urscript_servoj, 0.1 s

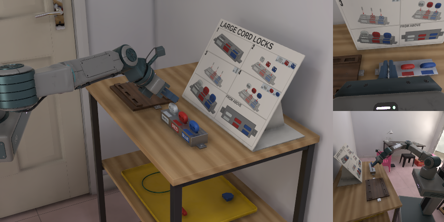R joints 64 79 88 117 67 -45 44, 651 -7 937, 68 27 -68, 38 -93 1, 4. Torso joints 503. Camera 520 -1349 1559, 7 89 -44, 100 -8 -1
servoj([1.1198, 1.3834, 1.5391, 2.0418, 1.1776, -0.7934, 0.7757])
rq_move(246)
set_torso([0.503])

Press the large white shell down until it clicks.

servoj([1.1130, 1.4101, 1.5300, 2.0519, 1.1380, -0.8043, 0.7952])
rq_move(239)
